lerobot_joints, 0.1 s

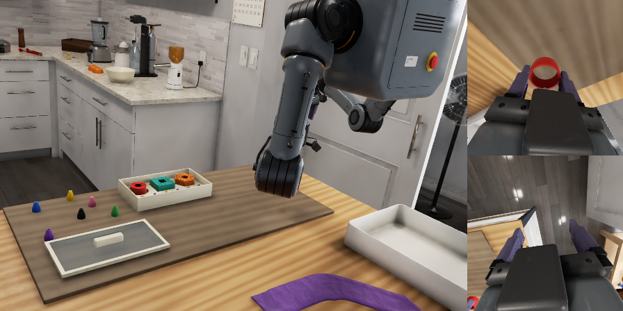R joints 22 3 20 89 -22 -99 1, 567 -378 184, 20 -5 -98, 0 -100 5, 94. L joints -16 23 -48 127 15 -101 81, 208 83 104, 0 0 -100, 69 -72 0, 60. Torso joints 621. Base. Camera -602 975 608, 72 -61 -34, -61 -78 11
{"right_j1.pos": 22.0, "right_j2.pos": 2.8, "right_j3.pos": 19.9, "right_j4.pos": 88.7, "right_j5.pos": -21.9, "right_j6.pos": -99.2, "right_j7.pos": 1.2, "right_grip.pos": 100, "left_j1.pos": -15.7, "left_j2.pos": 22.5, "left_j3.pos": -48.2, "left_j4.pos": 127.5, "left_j5.pos": 15.1, "left_j6.pos": -100.7, "left_j7.pos": 80.8, "left_grip.pos": 64, "t1.pos": 621.2, "forward.pos": 0.0, "left.pos": 0.0, "turn_left.pos": 0.0}

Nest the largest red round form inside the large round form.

{"right_j1.pos": 22.1, "right_j2.pos": 2.8, "right_j3.pos": 19.9, "right_j4.pos": 88.7, "right_j5.pos": -21.9, "right_j6.pos": -99.2, "right_j7.pos": 1.2, "right_grip.pos": 100, "left_j1.pos": -18.6, "left_j2.pos": 20.3, "left_j3.pos": -37.9, "left_j4.pos": 128.9, "left_j5.pos": 17.3, "left_j6.pos": -102.8, "left_j7.pos": 69.0, "left_grip.pos": 57, "t1.pos": 621.1, "forward.pos": -0.1, "left.pos": 0.0, "turn_left.pos": 0.0}
